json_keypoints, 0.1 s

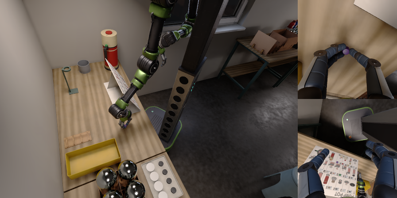R 163 -45 297, 0 0 -100, -100 9 0, 92, tips 0 -55 146, 12 54 147, -12 54 147. L 120 442 20, 0 1 -100, -27 -96 0, 8, tips 0 12 145, 12 -12 147, -12 -14 147. Base. Camera -263 962 1041, 27 -61 -74, -85 -51 11
{"right": {"points": [162.7, -44.9, 417.2, 218.6, -50.0, 297.4, 107.4, -40.2, 297.0], "thumb": [0.0, -55.2, 145.6], "index": [11.5, 53.6, 146.7], "middle": [-11.5, 53.6, 146.7]}, "left": {"points": [120.7, 441.6, 140.1, 116.4, 428.7, 20.1, 123.9, 455.7, 20.2], "thumb": [0.0, 12.1, 145.4], "index": [11.5, -11.8, 146.5], "middle": [-11.5, -14.3, 146.8]}, "base": [0.0, 0.0, 0.000]}

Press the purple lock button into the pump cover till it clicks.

{"right": {"points": [162.6, -45.2, 417.2, 218.7, -50.1, 297.4, 107.2, -40.4, 297.1], "thumb": [0.0, -55.4, 145.5], "index": [11.5, 53.6, 146.4], "middle": [-11.5, 53.9, 146.7]}, "left": {"points": [127.0, 443.1, 168.5, 123.8, 433.4, 48.5, 130.3, 452.3, 48.5], "thumb": [0.0, 5.9, 143.1], "index": [11.5, -7.3, 144.6], "middle": [-11.5, -8.2, 144.4]}, "base": [-0.1, 0.0, 0.000]}
